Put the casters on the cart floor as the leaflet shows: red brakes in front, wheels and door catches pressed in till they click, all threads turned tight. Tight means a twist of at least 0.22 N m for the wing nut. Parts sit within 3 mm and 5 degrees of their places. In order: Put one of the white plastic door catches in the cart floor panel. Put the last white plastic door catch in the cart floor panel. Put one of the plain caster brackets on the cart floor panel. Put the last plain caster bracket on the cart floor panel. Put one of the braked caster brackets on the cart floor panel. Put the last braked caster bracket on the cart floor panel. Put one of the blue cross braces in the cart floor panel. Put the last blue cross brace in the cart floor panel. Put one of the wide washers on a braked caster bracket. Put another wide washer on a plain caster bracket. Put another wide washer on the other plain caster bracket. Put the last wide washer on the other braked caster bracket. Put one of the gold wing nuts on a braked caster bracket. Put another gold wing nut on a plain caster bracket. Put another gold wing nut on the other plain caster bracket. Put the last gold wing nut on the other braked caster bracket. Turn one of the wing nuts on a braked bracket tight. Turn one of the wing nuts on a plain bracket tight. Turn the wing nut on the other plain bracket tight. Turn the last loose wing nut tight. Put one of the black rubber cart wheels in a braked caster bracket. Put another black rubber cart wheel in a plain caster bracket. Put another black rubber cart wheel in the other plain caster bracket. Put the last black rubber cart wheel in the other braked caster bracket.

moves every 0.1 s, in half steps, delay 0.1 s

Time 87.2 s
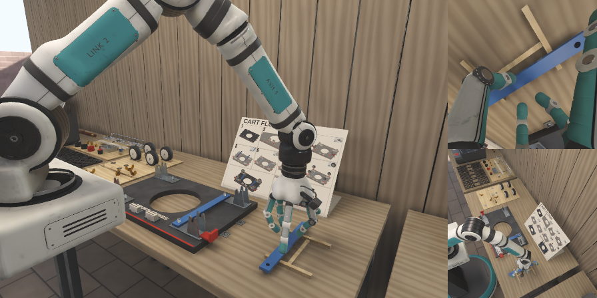C516 R544600413500600500420500560042t500471646i613464629m517524646r483523646l388464630e478464388

hold
hold
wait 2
R498500499
hold
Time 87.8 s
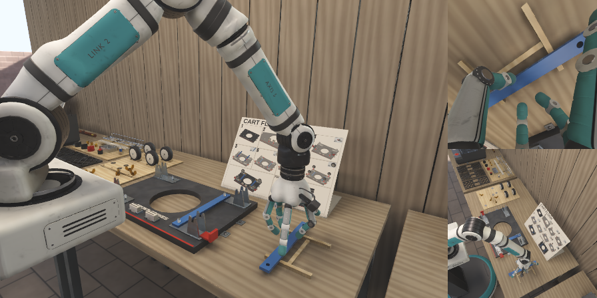C516 R544601413500600500420500560042t500471646i613464629m517524646r483523646l388463630e479464388

hold
hold
R498520499
R498538499
R498544499
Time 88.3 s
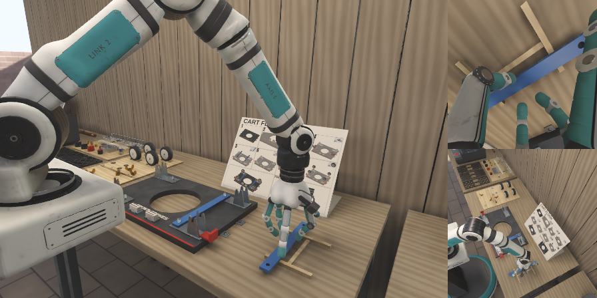C516 R543604413500600500420500560042t500471646i613464629m517524646r483523646l388463630e479465388

R499538497502500501500
R499524497
hold
hold
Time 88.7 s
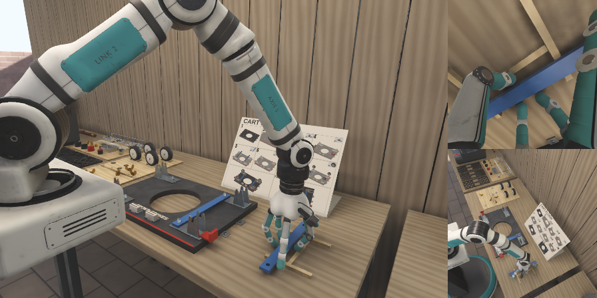C516 R544610413500600501420499560042t500471646i613464629m517524646r483523646l388463630e483469389

hold
Rt500502500m498498500r502498500l499500499
Rt500506500m496495500r504495500
Rt500509500m494492500r506493500
Rt500511500m494491500r506492500
Rt500507497i499500501m496494497r504495497l499500499
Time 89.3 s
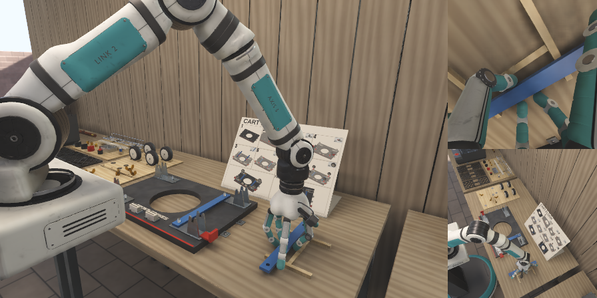C516 R543610413500600501420499560033t500476646i613464629m514520647r486520646l389464631e483469389

Rt500516489i497501503m491487490r509487491l502500501
Rt500527479i494502505m485479482r514480483l504501504
Rt500529479i493502506m486478483r514479484l506502505
Ri494502505r512479485l505502504
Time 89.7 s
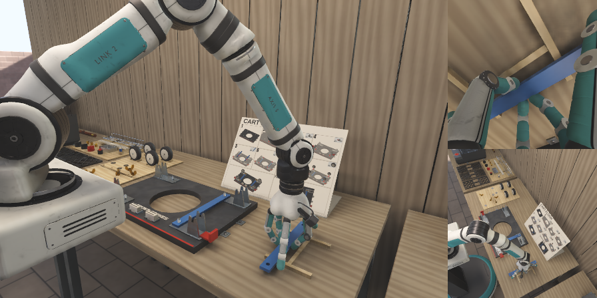C516 R543610413500600501420499560022t500480645i610464632m509516644r491516644l393465634e483469389

Ri494502505m491478485r509478486l505502504
Ri494502505m491478486l505502504
Ri494502504m492478486r508478486
Ri497501502m492477486
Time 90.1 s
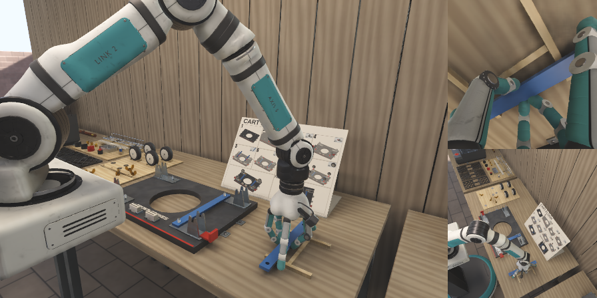C516 R543610413500600501420499560021t500480644i603467638m507516644r492516644l398467639e483469389

R498492499
R498474499t500528480i497501502m493477486r507477486
R488452502
R472430504
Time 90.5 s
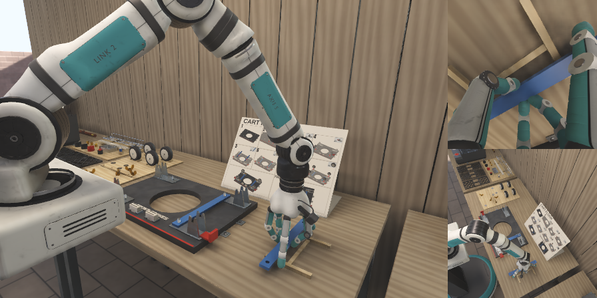C516 R543607413500600501420499560021t500480644i599468640m508516644r492516644l400468640e482468389

R449422509m494476485r507477486
R428426512
R417436513
R419444514t500529479m495476486r505477486
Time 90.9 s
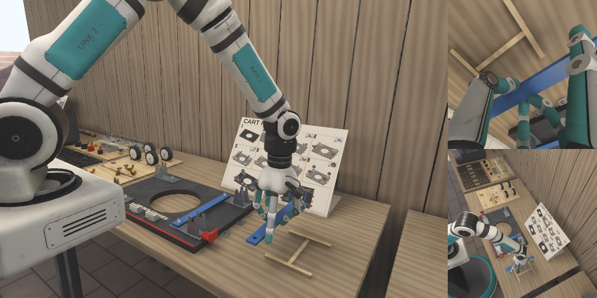C516 R533592415500600501420500560020t500480644i596469642m508515644r492515644l401468640e469455387

R430460512
R451482508
R472496504
R488500502
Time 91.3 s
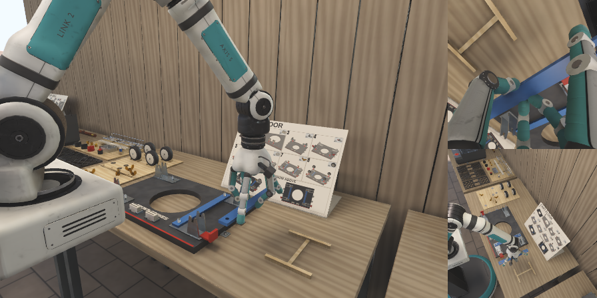C516 R519583417500600501420500560021t500480644i596469642m508515644r492515644l401468640e456447384

Rm496476486r504476487
hold
hold
hold
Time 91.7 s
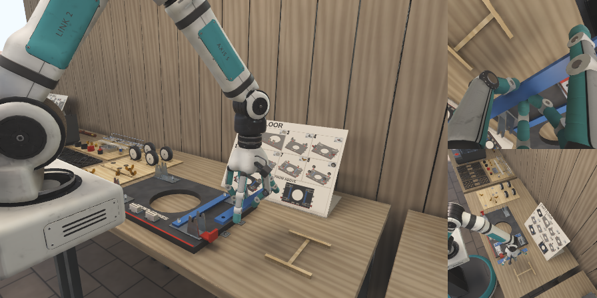C516 R517583418500600501420500560021t500480644i596469642m508515644r491515644l401468640e455447384

Rm497475486r503476486
B501505500
Rm498475486r502476486 B501512500
B502522500
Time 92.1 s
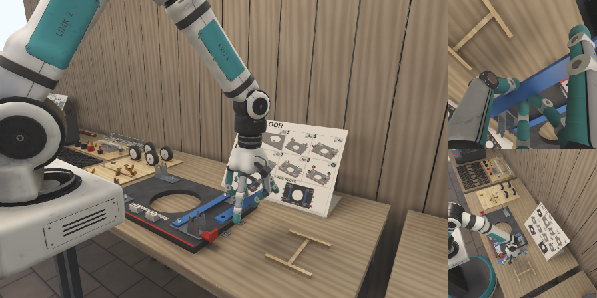C516 R516583419500600501420499560021t500480644i596469642m509515644r491515644l401468640e455447385

B502530500
B503538500
Rm499476487r501476487 B504545501
B505552501
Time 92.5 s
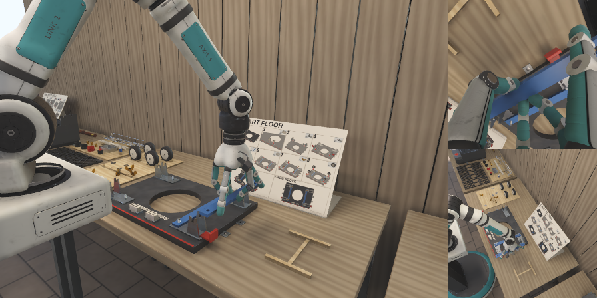C516 R506583428500600501420499560021t500480645i596469642m509515644r491515644l401468640e445447393

B505558500
B505562500
B505565500
Rm500476487r500476487 B505568501
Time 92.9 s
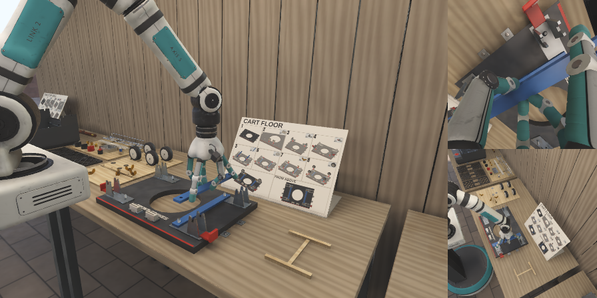C516 R486583446500600501420499560021t500480645i596469642m509515644r491515644l401468640e427447410

B505569501
B506569500
Rm501476487r499476487 B506568500
B506566501
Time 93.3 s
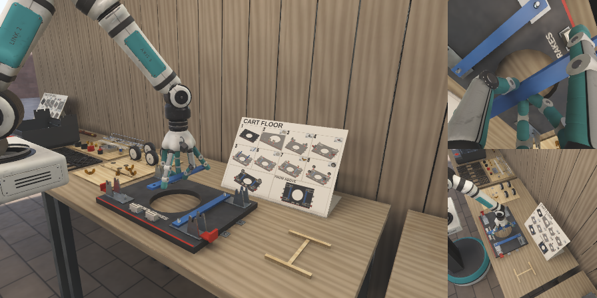C516 R463583466500600501420499559021t500480645i596469642m509515644r491515644l401468640e404447430

B505563501
B504558500
Rm502476488r498476488 B504552500
B504546500
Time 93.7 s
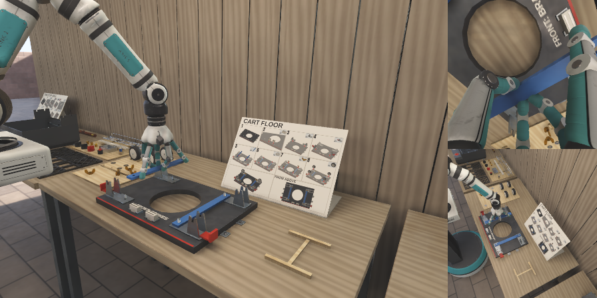C516 R443583484500600500420500559021t500479645i596469642m509515644r491515644l401468640e383447448

B503539500
B503531500
B502522501
B501513500
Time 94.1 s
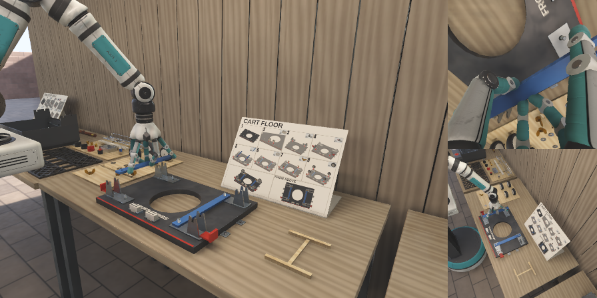C516 R431583494500600500419500559021t500479645i596469642m509515644r491515644l401468640e370447460

Rt500530478m503476488r497476488
hold
hold
hold
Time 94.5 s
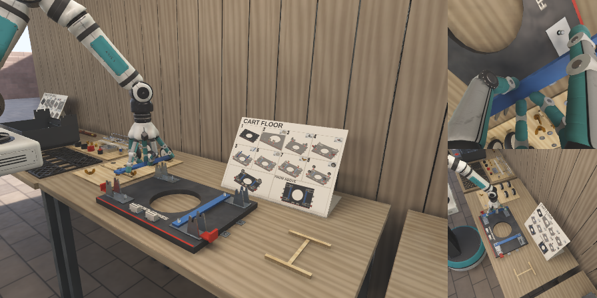C516 R429583495500600501419499559023t500479645i596469642m513514645r487514645l401468640e368447462

R501502498
R505514493
R510528487m498477488r502477487
R509548489
R506562492
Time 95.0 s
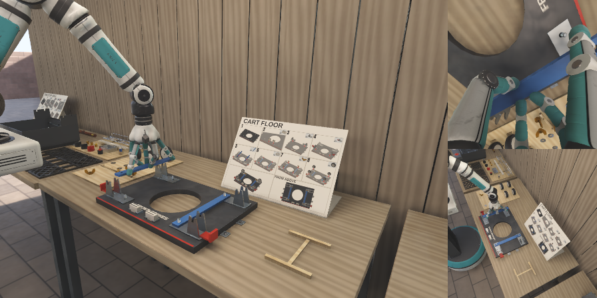C516 R431586494500600501419499559023t500479645i596469642m513514645r487514645l401468640e370448462

R502556494
R499540497
R498520499
hold
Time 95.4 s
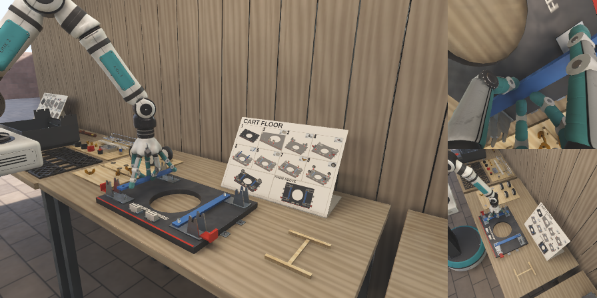C516 R432597493500600501419499559023t500479645i596469642m513514645r487514645l401468640e377453465

hold
Rm497476487r503477487
hold
R501504498
R502508496
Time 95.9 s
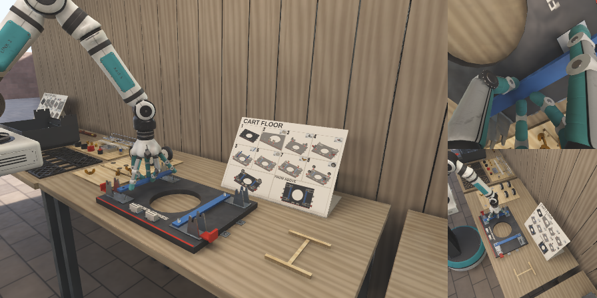C516 R431597493500600501419499559023t500479645i596469642m513514645r488514645l401468640e377453465

R504510495
R506510496501500498500
R503510497
R501510498
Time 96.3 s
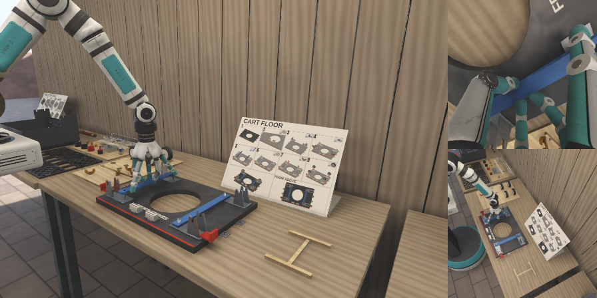C516 R433600493500600501420500559023t500479645i596469642m513514645r488514645l401468640e379454466

R501512498m496477487r504477487
R501512498
R500512500
R500512500
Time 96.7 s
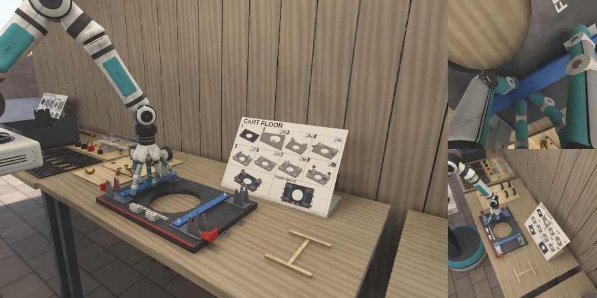C516 R433602492500600501419500559023t500479645i596469642m512514645r488514645l401468640e380456466

R498512499
R499512497
R498512499
R500512500
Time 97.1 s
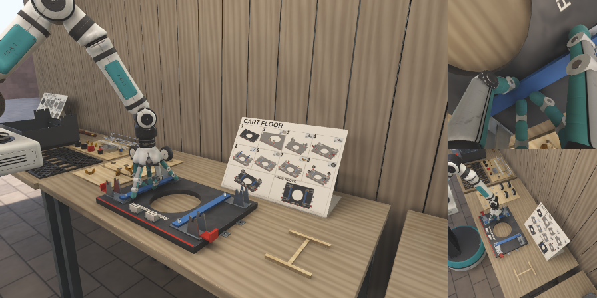C516 R433605492500600501419500559023t500479645i596469642m512514645r488514645l401468640e382457467

R500508500m495477486r505477486
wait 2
Rt500523486m495484491r505484491
R498498499t500507497m499495498r501495498
R498496499t500499500m501500500r499500500
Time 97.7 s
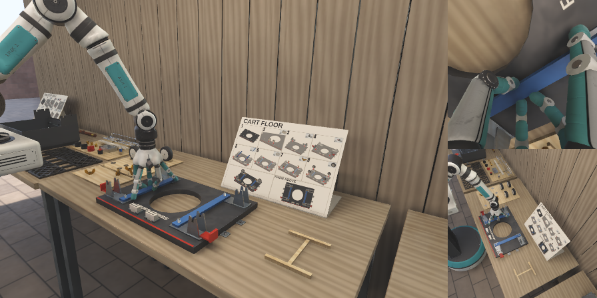C516 R433606492500600501419500559023t500479645i596469642m512515645r488514645l401468640e383458467

R501492498m501500500r499500500
R501470498t500500499m501500500r499500500
R500446500t500500499m501501500r499500500
R498438499t500496500i505498496m503505500r497505500l496498497
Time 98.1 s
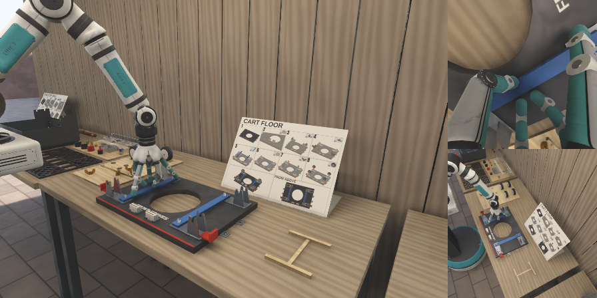C516 R433601492501600501420500559026t500477645i596469642m513515645r487515645l401468640e381456466

R498444499t500494501i509497494m504507501r496507501l494498496
R499466497i510497493m503507501r497507501
Rt500497501i510497492m502505501r498505501l492497493
Ri507498494
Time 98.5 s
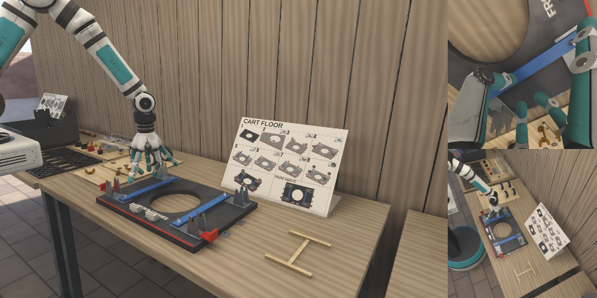C516 R433591492501600501419500559039t500472646i605466636m516522646r484521646l397467638e374450463

Rl494498495
Ri507498494l495499496
Rr500501500
Ri504499496l496499496
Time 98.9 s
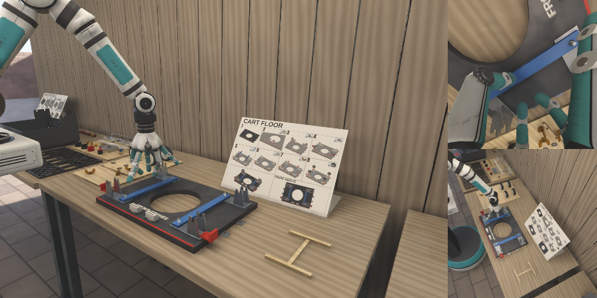C516 R433591492501600501419500559042t500471646i610465632m517524647r483523646l391465633e374450463

Ri502499497l496499496
Ri502499498
hold
hold
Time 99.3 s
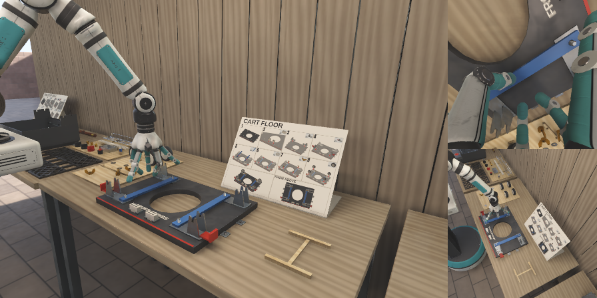C516 R433591492500600501419500559042t500471646i610464631m517524647r483524646l390465632e374450463

Rt500497501m502503501r498502501
Rt500482505m510514505r490514505l496498496
Rt500462506m523531505r478531505
Rt500451501m531542500r472539501
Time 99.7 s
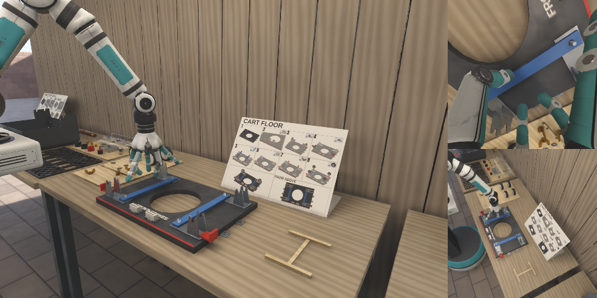C516 R433591492500600501419500559061t500460650i613463629m522531650r478531650l389464631e374450463

Rt500457495m527537495r473536495l498499498
Rt500474494r483523494
Rm507510496
hold
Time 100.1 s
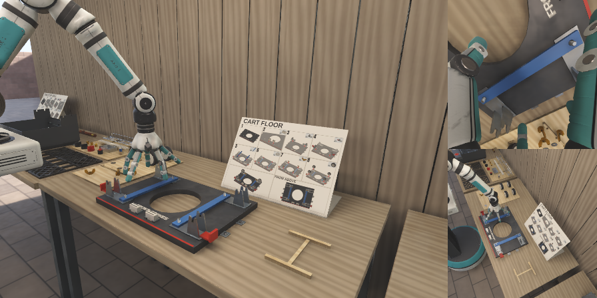C516 R433591492500600501419500559158t500412647i613463629m552571647r449570647l387463629e374450463

hold
hold
R496494505498502499500t500509500m498497500r502497500
R488488514500504500500t500513500m496494500r504494500
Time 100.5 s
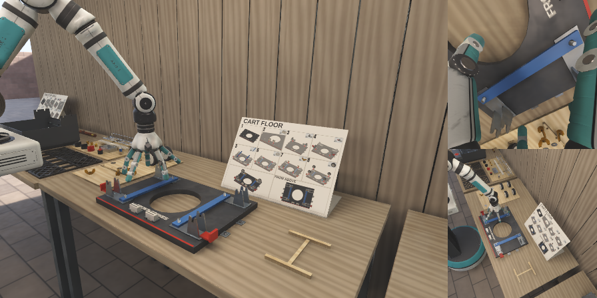C516 R433591492501600501420500559158t500410647i613463629m553573647r448572646l387463629e374450463

R471488534500508500500t500512500m494492500r506492500
R457490552500510500500t500508500m494492500r506491500
R444496568500514500500t500506500m494492500r506491500
R436504578500518500500t500505500m494492500r506491500
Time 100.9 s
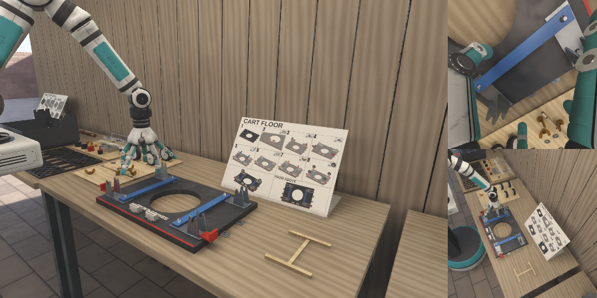C516 R426588501501600500424501565138t500425647i613463629m546563647r455562647l387463629e370449465

R434510581502520501500t500504500m493491500r507491500
R434512581502522501500t500505500m493491500r507491500
R433514580502524501500t500506500m493491500r507491500
R433514580501524503500t500507500m494491500r507491500
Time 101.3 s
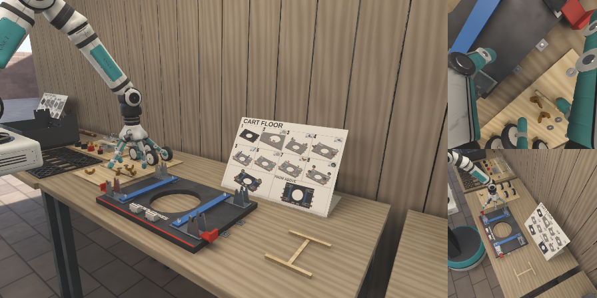C516 R411590519501600500435501576116t500431647i613463629m538553647r462552647l387463629e364449473

R434514581501524503500t500508500m494491500r507490500
R434512581502524501500t500508500m493490500r507490500
R433512579502526501500t500508500m493490500r507490500
R435512579502526501500t500508499m493490497r507490495
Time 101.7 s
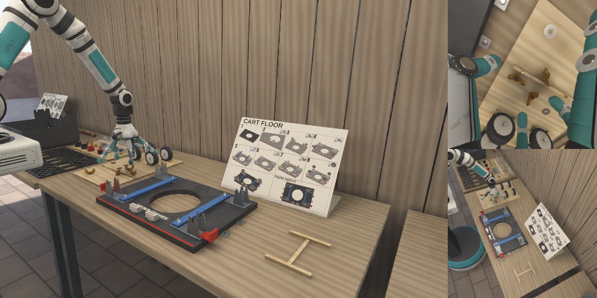C516 R396592537501600500450500587092t500440647i613463629m531542647r470541647l387463629e360451482

R434514581502524501500t500508499m493491493r507490491
R434514581502522501500t500510500m493491490r507491489
R434514581501522503500t500510499m494491488r506492490
R435514579501522503500t500511495m494492492r506492494
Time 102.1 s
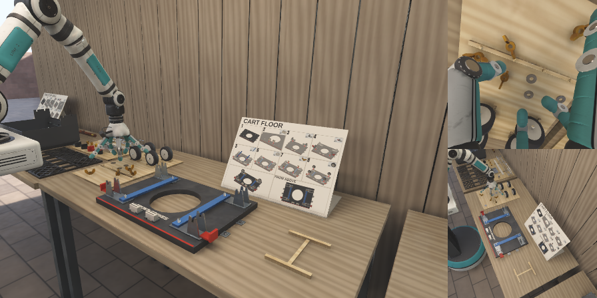C516 R382595555501600500467500594064t500451646i613463629m522530639r479528637l387463629e355456492

R435516579502520501500t500511491m494492496r502497497
R437520576500518500500t500511489m497497499r502498499
R450526559500514500500t500510491m497497500r502497500
R466532540502508501500t500510495m499498500
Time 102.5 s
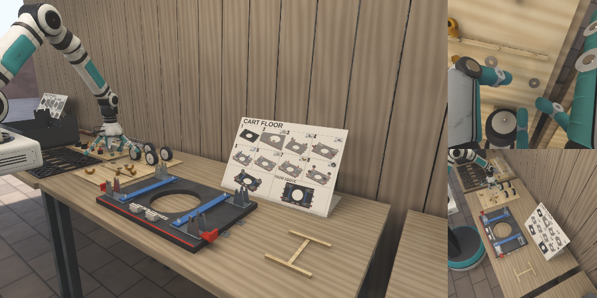C516 R368599572501600499482501598044t500466636i613463629m516522633r483523633l387463629e349463503

R485528520t500506500i499500501m499497499r501498499l501500500
R497522503t500505498i497501502m495492495r505493495l503501502
R502512496502500501500t500496499i499500500m500499500r501499500l500501500
R502504496t500499499i501500499l497500498
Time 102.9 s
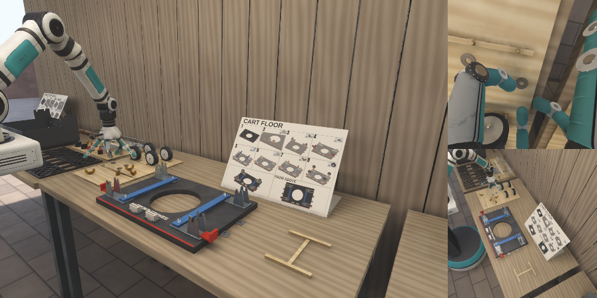C516 R365604576500600500484500599031t500474633i611464631m513518631r486518631l391464633e348468508

R501500498t500502500m502503502
hold
hold
Rl499499499
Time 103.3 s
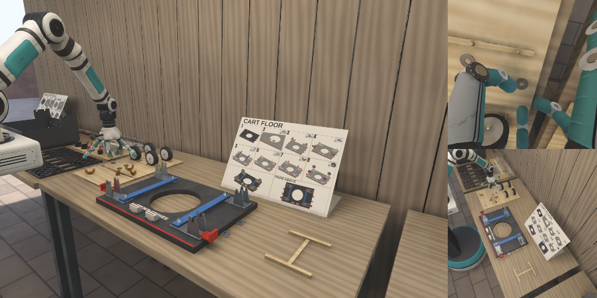C516 R365604576500600500484500599033t500475632i613463629m515520632r486520633l387464629e348468508

hold
R502500496
hold
R501500498
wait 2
R500520500
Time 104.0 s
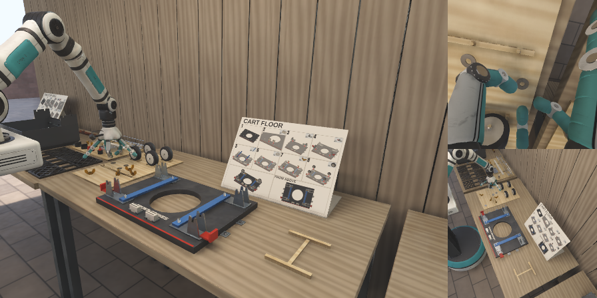C516 R365604576500600500484500599033t500475632i613463629m515520633r486520633l387463629e348468508

R502540501
R502546501
R503538499
R501522498
